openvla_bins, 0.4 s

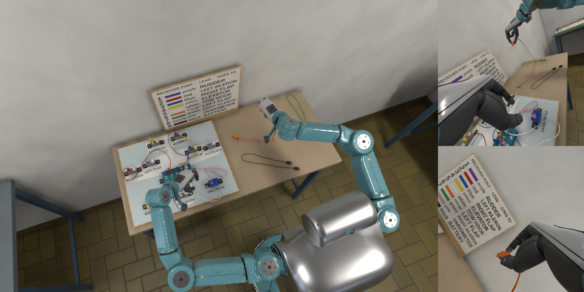R 196 -162 1209, 2 -9 100, -49 -87 -7, 3, tips 16 33 124, 16 59 126, 7 45 63. L -101 157 1161, 32 35 88, -34 91 -23, 14, tips 15 -26 124, 15 -68 126, 7 -43 74. Base. Camera 1356, -2 -43 -90

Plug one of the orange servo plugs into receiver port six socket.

158 160 172 103 180 131 0 128 128 128 128 128 128 128 128 128 128 128 128 128 128 128 38 128 128 128 128 128 128 128 128 128 128 128 128
